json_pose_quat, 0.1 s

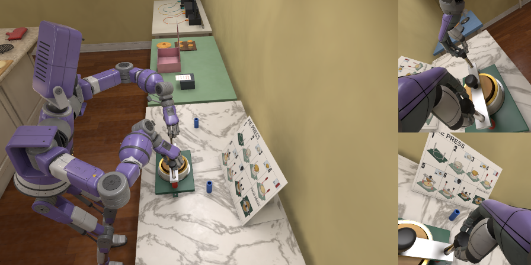R 497 -105 1031, 0 1 -100, 94 -33 -1, 29, tips 15 24 124, 21 68 125, 4 68 125, -13 62 122. L 494 104 1029, 0 0 -100, -25 97 0, 30, tips 15 -25 124, 21 -70 126, 4 -70 126, -12 -63 122. Base. Camera 534 -916 1920, 8 75 -66, 99 -11 -1
{"right": {"position": [0.497, -0.105, 1.031], "rotation": [0.004, -0.816, -0.579, -0.001], "gripper": 0.029, "thumb": [0.015, 0.024, 0.124], "index": [0.021, 0.068, 0.125], "middle": [0.004, 0.068, 0.125], "ring": [-0.013, 0.062, 0.122]}, "left": {"position": [0.494, 0.104, 1.029], "rotation": [0.001, 0.128, -0.992, 0.000], "gripper": 0.030, "thumb": [0.015, -0.025, 0.124], "index": [0.021, -0.070, 0.126], "middle": [0.004, -0.070, 0.126], "ring": [-0.012, -0.063, 0.122]}, "base": [0.000, 0.000, 0.000]}

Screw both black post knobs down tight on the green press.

{"right": {"rotation": [0.000, -0.835, -0.550, -0.002], "gripper": 0.031, "thumb": [0.015, 0.023, 0.124], "index": [0.021, 0.070, 0.125], "middle": [0.004, 0.070, 0.125], "ring": [-0.013, 0.064, 0.122]}, "left": {"position": [0.493, 0.105, 1.028], "rotation": [0.001, 0.094, -0.996, 0.000], "gripper": 0.031, "thumb": [0.015, -0.024, 0.124], "middle": [0.004, -0.071, 0.126], "ring": [-0.012, -0.065, 0.122]}}
